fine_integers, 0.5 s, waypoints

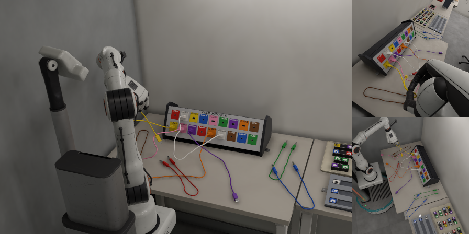R 470 196 252, 22 35 -91, 6 -94 -35, 0, tips 25 56 155, 27 74 157, 9 64 89, -14 61 80, -31 59 72. Base. Camera -1021 -693 1178, 79 36 -50, 38 -92 -7
47022,19601,25179,-27659,-266,-3198,0,2537,5626,15456,2656,7356,15678,923,6414,8901,-1423,6081,7955,-3092,5896,7234,0,0,0

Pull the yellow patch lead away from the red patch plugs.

47423,19177,23875,-27934,400,-3289,40,2567,6637,14927,2827,6285,15053,917,6347,8969,-1478,6067,7933,-3013,5870,7304,21,3,4
